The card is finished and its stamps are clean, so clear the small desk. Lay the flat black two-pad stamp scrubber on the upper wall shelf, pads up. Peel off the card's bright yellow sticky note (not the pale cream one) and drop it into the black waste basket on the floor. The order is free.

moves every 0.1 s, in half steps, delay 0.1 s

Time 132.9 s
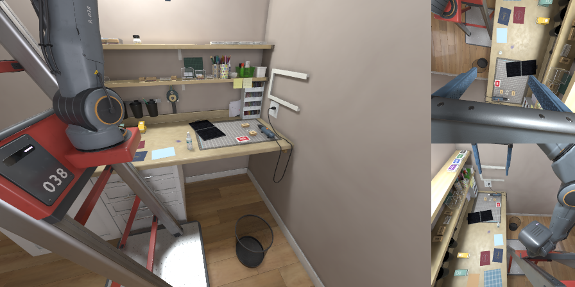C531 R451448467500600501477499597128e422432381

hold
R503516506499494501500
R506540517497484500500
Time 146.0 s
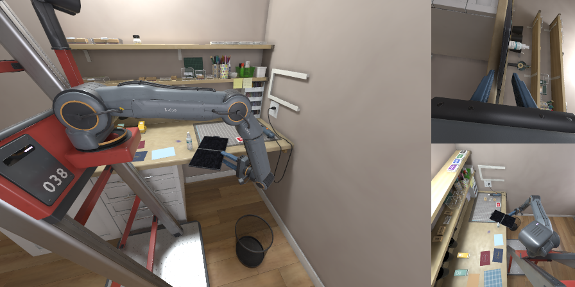C531 R509635439429500570500400500044e515540380

hold
hold
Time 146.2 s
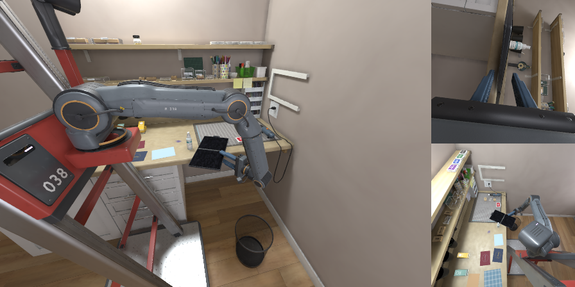C531 R509635440429500570500400500044e515540381

R500500500500500500460
R500500500500500500460
R500500500500500500460
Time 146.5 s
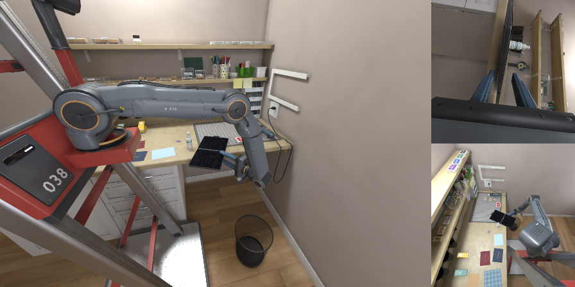C531 R509635440429500570500400500044e515540381

R501500499500500500462
hold
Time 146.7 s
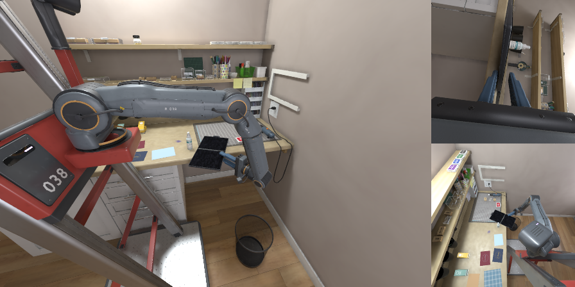C531 R509635440429500570500400500011e515540381

R500498500
hold
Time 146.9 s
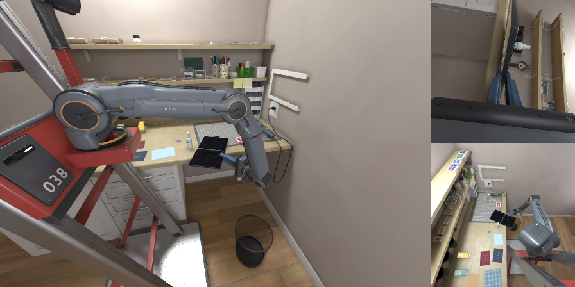C531 R509635440429500570499400500010e515540381

hold
hold
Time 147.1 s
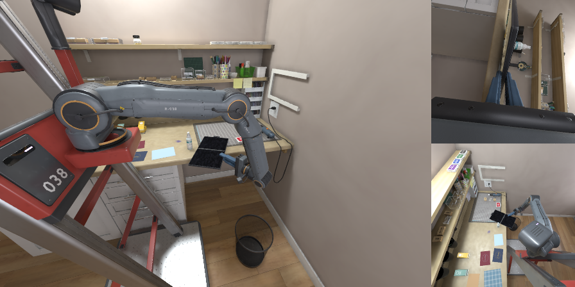C531 R509635440429501570499400500010e515540381

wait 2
R503472503
R507444507
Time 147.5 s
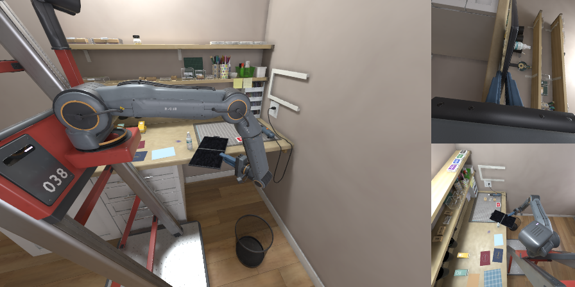C531 R509635440429501570499400500010e515538381

R510420509
R510406512
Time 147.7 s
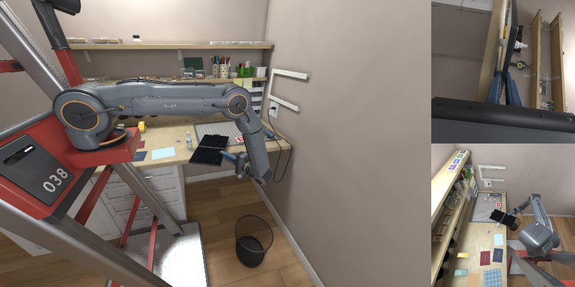C531 R510627441429501570499400501010e515530381

R509396514501502501500
R505392515
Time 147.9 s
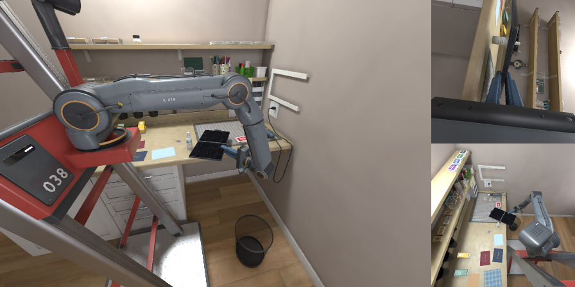C531 R511617442429501571499400501010e514519382

R495388517501504501500
R484386521501508501500
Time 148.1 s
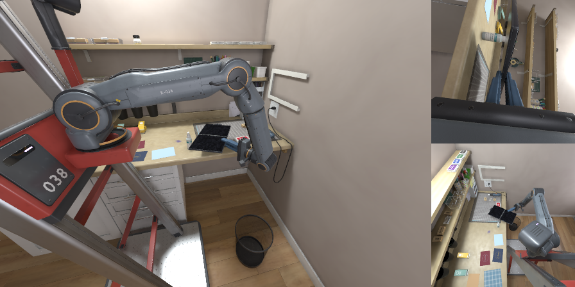C531 R511605444430501572499400501010e512508382

R471384520503510503500
R463382523503512503500
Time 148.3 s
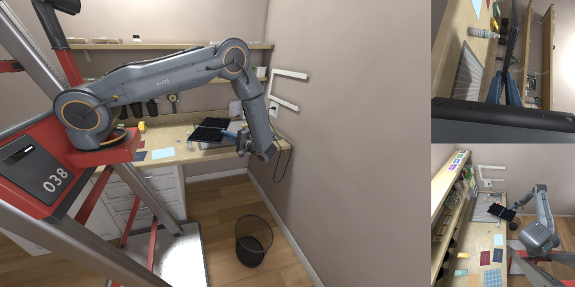C531 R509592446433501575499400501010e508495382

R457382523501514501500
R456382522501516501500
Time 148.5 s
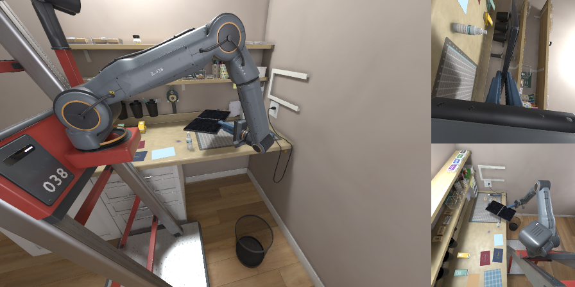C531 R505580449438501578499400501010e501482381

R454380523501516501500
R452380524501514501500
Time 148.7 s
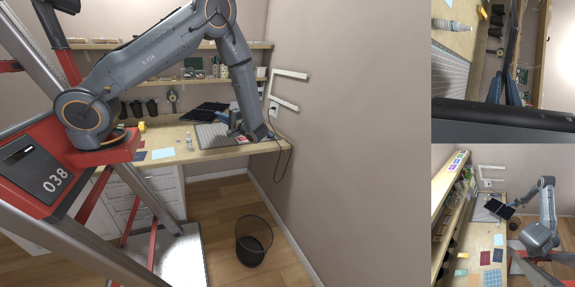C531 R500567452443501582500400501010e492469380

R453382522503514500500
R456382522504514501500
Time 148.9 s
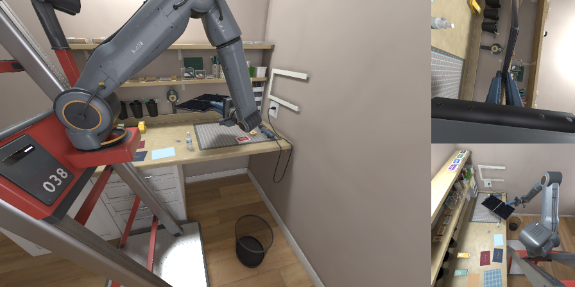C531 R494554454448502586499400502010e482457379

R454382523503516503500
R453382525501516501500
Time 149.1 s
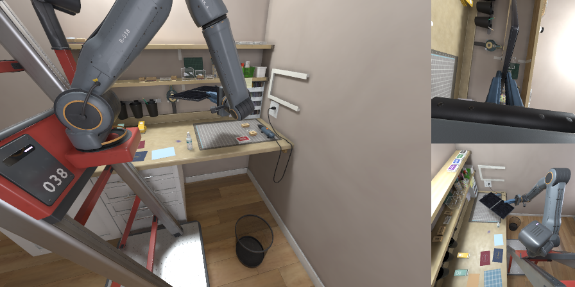C531 R490541457454501589500400501010e470447376

R452382529503516500500
R453386533503514500500
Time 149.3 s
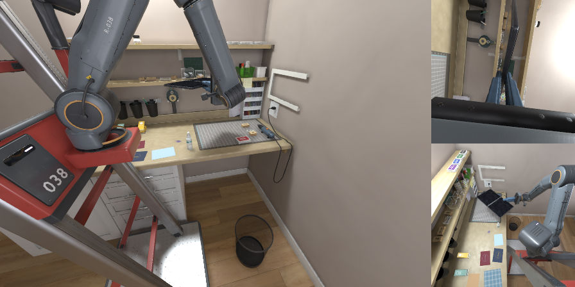C531 R484529460460502592500400502010e455438373

R455388540503514500500
R454390547503516500500
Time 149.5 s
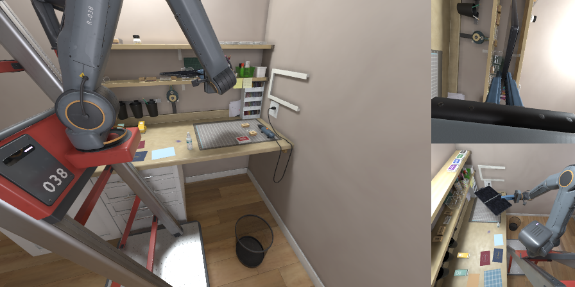C531 R479516464466502594499400501010e440432369

R453392555503518500500
R453396560501518501500
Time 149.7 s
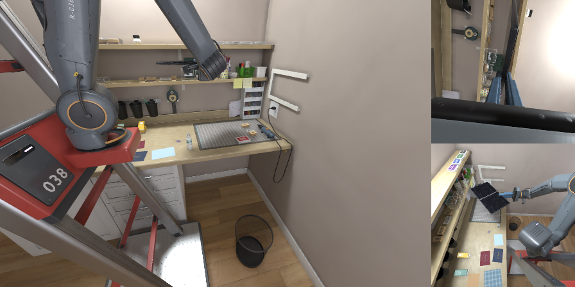C531 R474505470472501596499400501010e426429363

R455400567503516500500
R458406573503516500500
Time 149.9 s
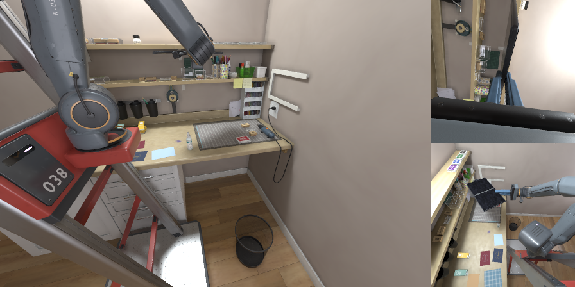C531 R469494477479502598500400502010e415428356

R456414579503518500500
R452422583503518500500
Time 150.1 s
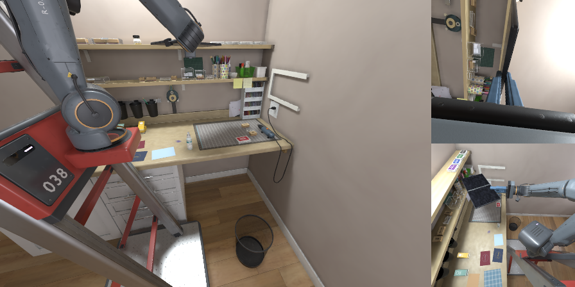C531 R465484485486501599500400501010e409428351

R449436586503518500500
R447450587503520500500
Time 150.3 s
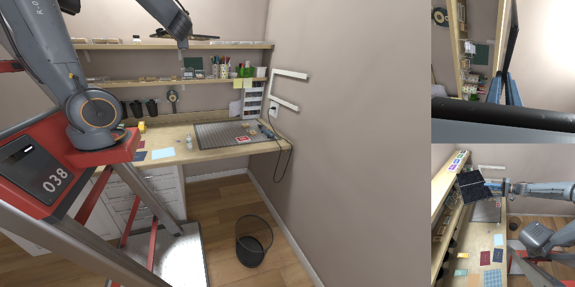C531 R459476494494501600500400501010e407428347

R445468588503520497500
R443484586501518499500
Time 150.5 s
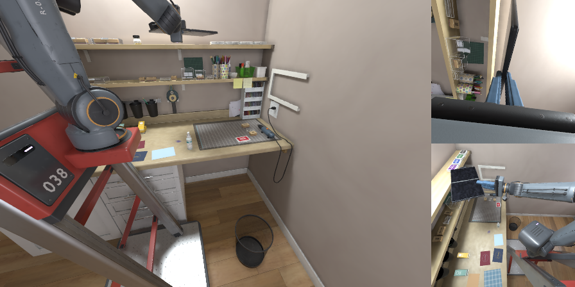C531 R454471503503500600500400500010e409428346

R447498582501518499500
R447508576501516499500
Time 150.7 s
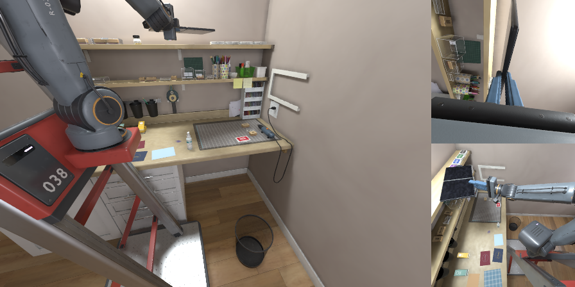C531 R448470512510501599501400500010e412428350

R447518573501516499500
R447526573501516499500
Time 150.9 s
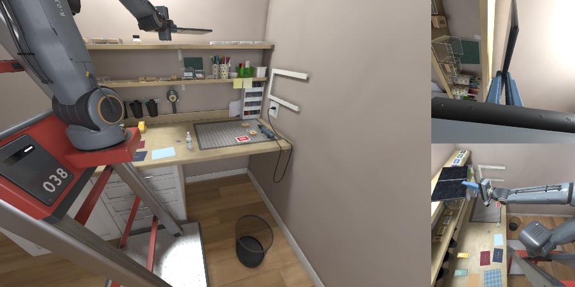C531 R442471520517501599500400501010e413428357

R445528572501518499500
R448528569501518499500
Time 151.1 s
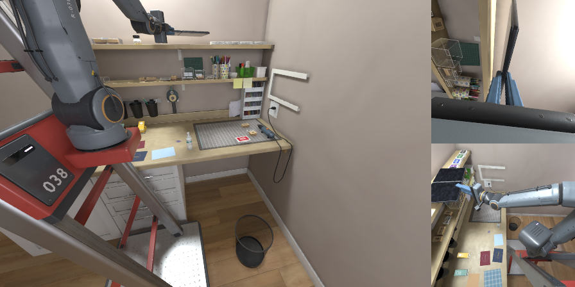C531 R437474528524501597500400501010e413429367

R457524556500514500500
R471516538501508501500
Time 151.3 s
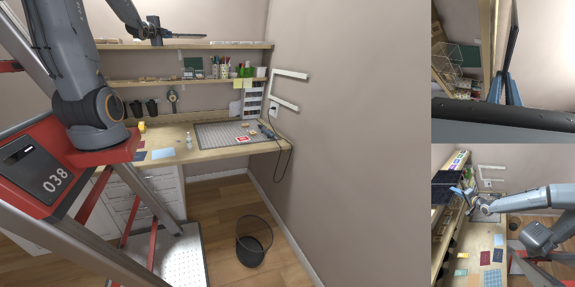C531 R431477535531501595500400501010e412430375

R487504518
R495500506501500499500
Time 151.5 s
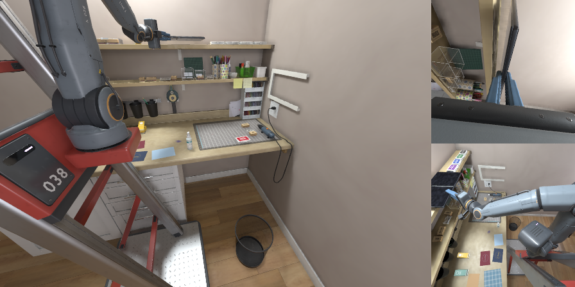C531 R429479539534501594501400501010e411431378

R501498499
R500498500503500500500
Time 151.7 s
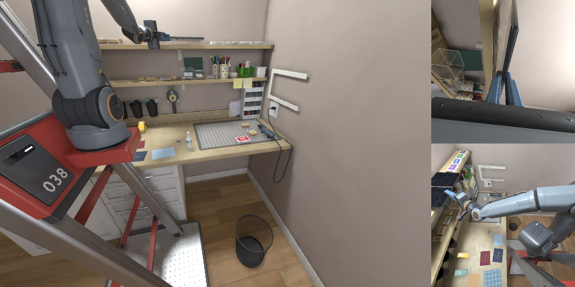C531 R429479539534501594500400501010e411431378

hold
hold
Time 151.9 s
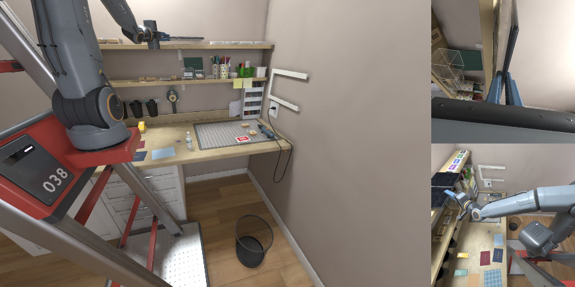C531 R429479539534501594500400501010e411431378

R496506510
R494516522
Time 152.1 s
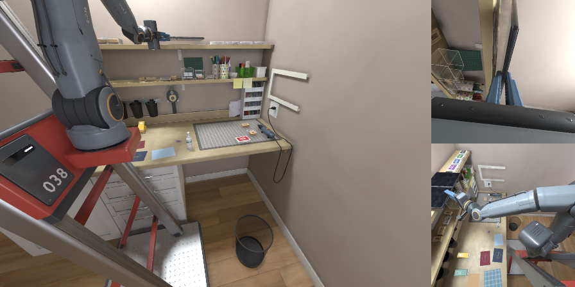C531 R429479539534501594500400500010e411431379

R493520526501500499500
R495518520
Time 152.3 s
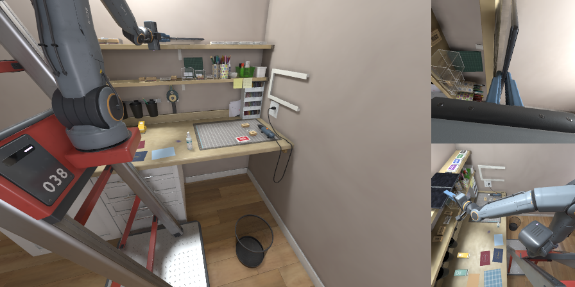C531 R428481542534501594500400501010e411432383

R496518513
R499518507
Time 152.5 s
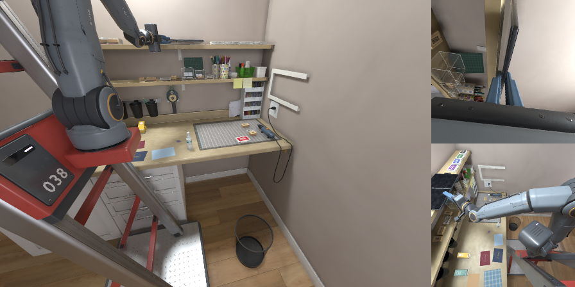C531 R427484545534501594500400501010e410432386

R499514501
R500514500500500500532
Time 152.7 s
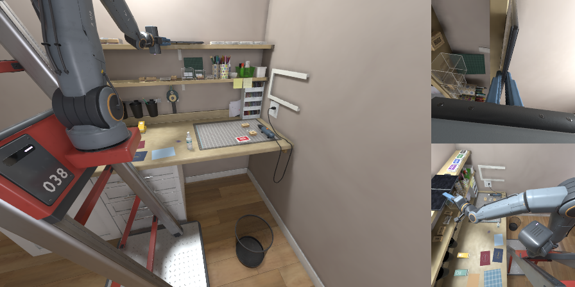C531 R427485545534500594500400500010e410433387

R500510500
hold
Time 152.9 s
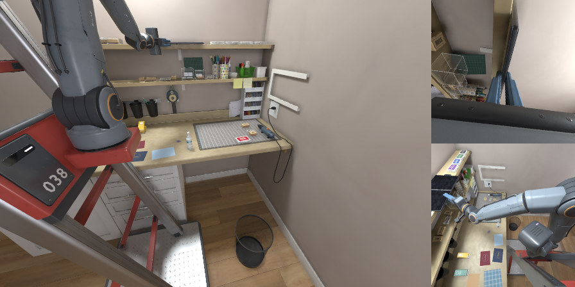C531 R427486545534500594500400500010e410433387

hold
hold
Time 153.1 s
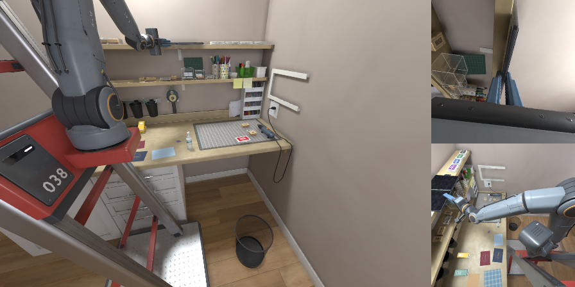C531 R427486545534500594500400500013e410433387

hold
hold
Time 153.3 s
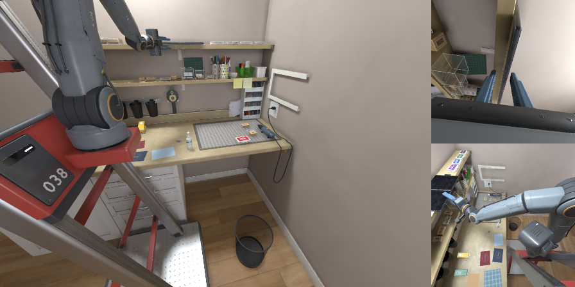C531 R427487545534500594500400500042e410433387

hold
hold
hold
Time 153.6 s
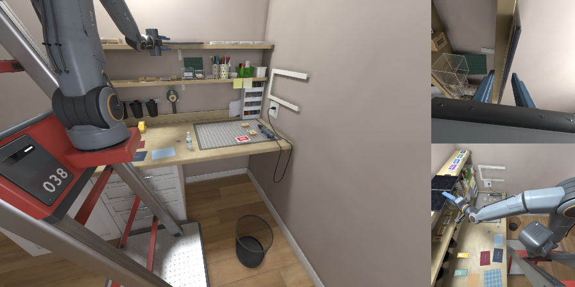C531 R427487545534500594500400500042e410433387

R521500486
R543500471
R559498459
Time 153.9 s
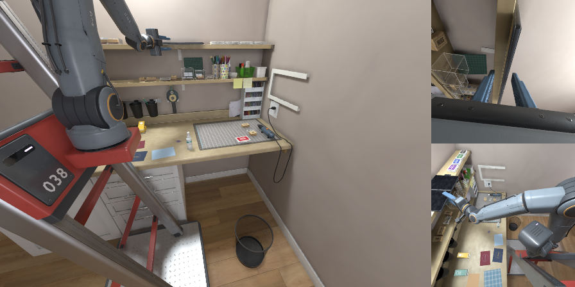C531 R430487543534500594500400500042e411432385

R569500457498500496500
R583504462496506480500
